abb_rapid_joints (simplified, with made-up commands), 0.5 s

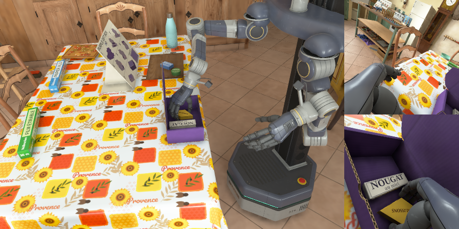R joints 27 88 -101 94 55 -57 60, 539 -33 780, 0 0 -100, 94 33 0, 59, tips 15 9 124, 21 83 125, 4 83 125, -13 85 122, -27 86 109. L joints 90 19 -34 132 63 -90 46, 394 322 929, 57 -65 -50, -75 -66 0, 96, tips 15 12 123, 21 -106 124, 4 -106 125, -12 -107 122, -28 -105 102. Torso joints 430. Base. Camera 826 941 1593, -18 -76 -62, -95 30 -8
T_ROB_R: MoveAbsJ [27.4,87.5,-100.6,93.8,54.8,-56.9,60.0], v10, fine, tool0;
T_ROB_R: g_MoveTo 58.8;
T_ROB_R: Set_thumb [15.0,9.4,124.1];
T_ROB_R: Set_index [21.2,83.0,125.0];
T_ROB_R: Set_middle [4.0,83.4,124.9];
T_ROB_R: Set_ring [-12.5,84.6,122.1];
T_ROB_R: Set_little [-27.2,86.5,109.2];
T_ROB_L: MoveAbsJ [90.2,18.6,-33.5,132.4,63.0,-90.4,45.9], v10, fine, tool0;
T_ROB_L: g_MoveTo 96.0;
T_ROB_L: Set_thumb [15.0,12.3,122.8];
T_ROB_L: Set_index [20.6,-105.6,124.2];
T_ROB_L: Set_middle [3.8,-106.1,125.4];
T_ROB_L: Set_ring [-12.3,-107.1,121.7];
T_ROB_L: Set_little [-28.4,-104.7,102.0];
Set_torso [429.5];
Set_base [0.0,0.0,0.0];

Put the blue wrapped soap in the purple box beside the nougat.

T_ROB_R: MoveAbsJ [27.2,94.3,-95.1,94.9,63.2,-61.3,57.3], v150, fine, tool0;
T_ROB_R: g_MoveTo 58.7;
T_ROB_R: Set_thumb [15.1,9.5,124.1];
T_ROB_R: Set_index [21.2,83.2,125.0];
T_ROB_R: Set_middle [4.0,83.6,124.9];
T_ROB_R: Set_ring [-12.5,84.8,122.1];
T_ROB_R: Set_little [-27.1,86.5,109.2];
T_ROB_L: MoveAbsJ [90.1,18.9,-33.4,132.4,63.2,-90.5,46.2], v10, fine, tool0;
T_ROB_L: Set_thumb [15.1,12.1,122.6];
T_ROB_L: Set_index [20.7,-105.5,124.3];
T_ROB_L: Set_middle [3.9,-106.1,125.5];
T_ROB_L: Set_ring [-12.4,-106.3,121.7];
T_ROB_L: Set_little [-28.2,-104.1,102.0];
Set_torso [428.5];
Set_base [0.0,0.2,0.0];
